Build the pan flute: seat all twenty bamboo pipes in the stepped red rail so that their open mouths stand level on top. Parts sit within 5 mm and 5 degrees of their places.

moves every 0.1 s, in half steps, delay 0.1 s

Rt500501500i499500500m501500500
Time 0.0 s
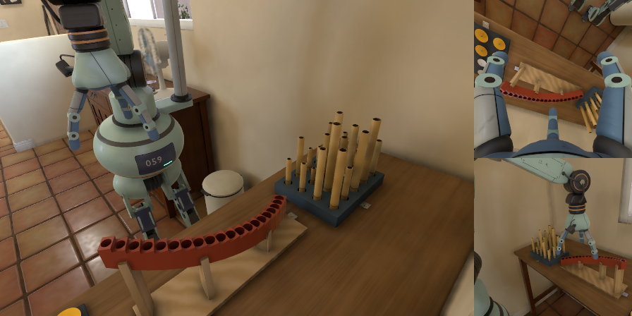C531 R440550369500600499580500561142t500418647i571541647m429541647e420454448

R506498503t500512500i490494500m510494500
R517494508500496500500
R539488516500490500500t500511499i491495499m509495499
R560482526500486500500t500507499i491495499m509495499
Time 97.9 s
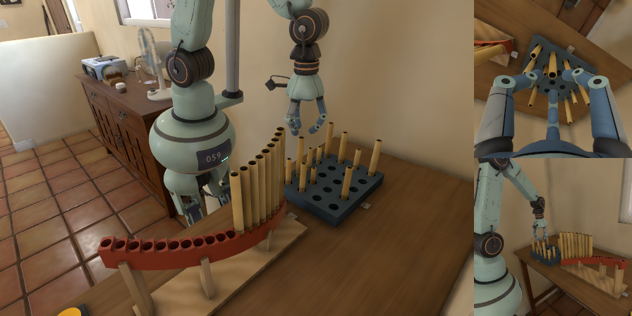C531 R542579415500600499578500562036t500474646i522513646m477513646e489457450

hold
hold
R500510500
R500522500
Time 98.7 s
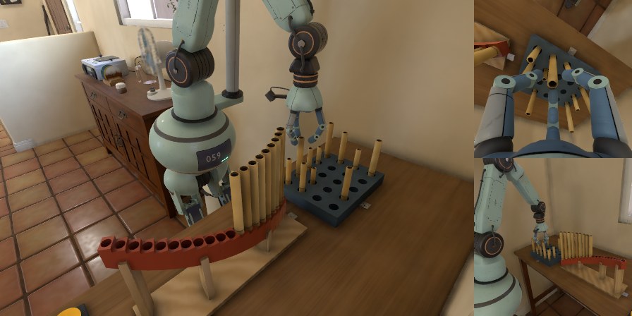C531 R542587415500600500578500562036t500474646i522513646m477513646e493459447

hold
R498502500
hold
R500500500
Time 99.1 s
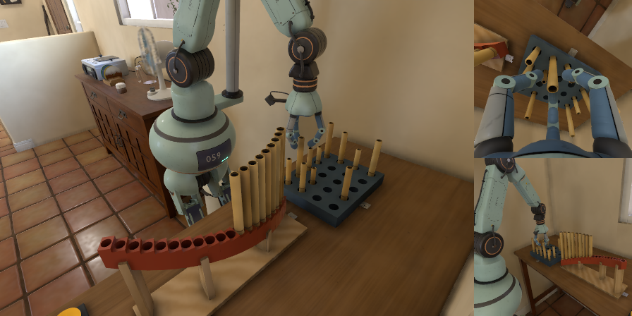C531 R542589415500600499578500562036t500474646i522513646m477513646e494460446

Rt500505500i496498500m504497500
Rt500511500i490495500m509494500
Ri490495500m510494500
Rt500501500i498499499m502499499
Rt500506498i491495496m509495496
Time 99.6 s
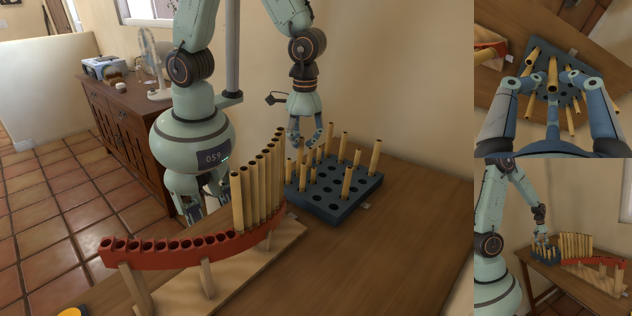C531 R542589415500600499578500562020t500483646i515509647m484509647e494460446

Rt500502500i497498499m503498499
Rt500509497i490494496m511494496
Rt500513493i483490490m517490490
R500498500t500516491i481489487m520489487
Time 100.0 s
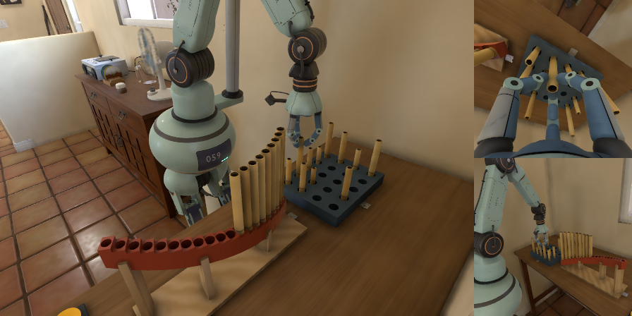C531 R542589415500600499578500562013t500485646i512507645m488507646e494460446

R500488500t500515492
R500472500i482490488
R500450500t500514493
R498434502i482491489
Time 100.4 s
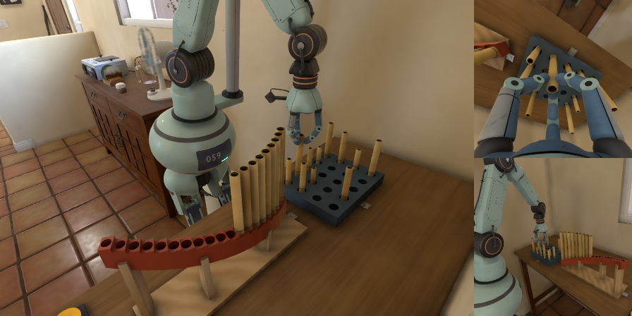C531 R542584415500600499578500562011t500486645i511506645m488507645e491458449

R481436506
R463438506
R441446502
R424452492
